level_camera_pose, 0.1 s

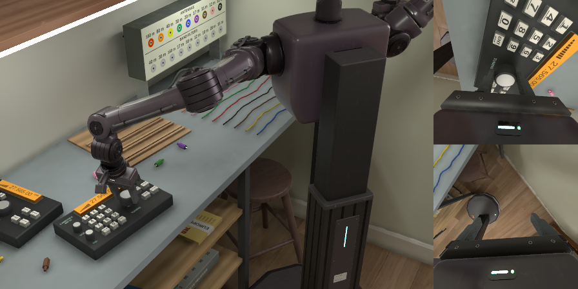R 586 708 1843, 0 100 0, 95 0 31, 110. L -288 959 1252, 10 96 25, -93 0 36, 49. Base. Camera 1038, -1 53 85, 100 3 0
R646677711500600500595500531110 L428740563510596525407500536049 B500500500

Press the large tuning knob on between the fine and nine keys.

R647677711 L428742563510596525407500536039
